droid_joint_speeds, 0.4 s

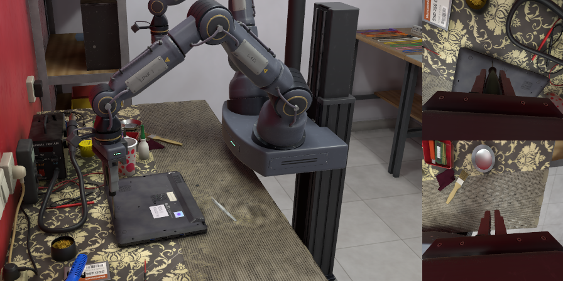R joints 0 3 -23 111 -20 60 -13, 341 -378 233, 0 0 -100, 0 -100 0, 8. L joints -1 46 -18 74 -9 57 12, 569 306 125, 1 1 -100, 32 -95 0, 26. Torso joints 497. Base. Camera 588 1452 747, -22 -89 -41, -97 23 1

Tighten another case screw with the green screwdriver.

[0.00, 0.00, 0.00, 0.00, 0.00, 0.00, 0.00, 0.92, 0.25, -0.04, 0.46, 0.02, -0.41, 0.04, -1.80, 1.00, 0.000, 0.000, 0.000, 0.000]
